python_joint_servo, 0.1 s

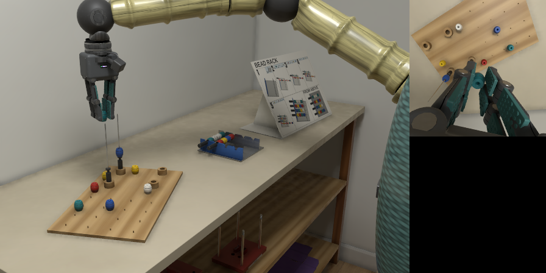R joints 120 6 63 66 -54 -83 76, 858 105 230, 0 0 -100, 43 90 0, 18. Torso joints 558. Base. Camera 97 914 541, 47 -82 -33, -87 -50 1
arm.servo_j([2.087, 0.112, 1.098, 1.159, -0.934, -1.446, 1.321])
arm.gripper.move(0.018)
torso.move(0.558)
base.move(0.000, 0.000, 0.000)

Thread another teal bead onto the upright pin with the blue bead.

arm.servo_j([2.080, 0.166, 1.100, 1.145, -0.957, -1.472, 1.266])
arm.gripper.move(0.000)
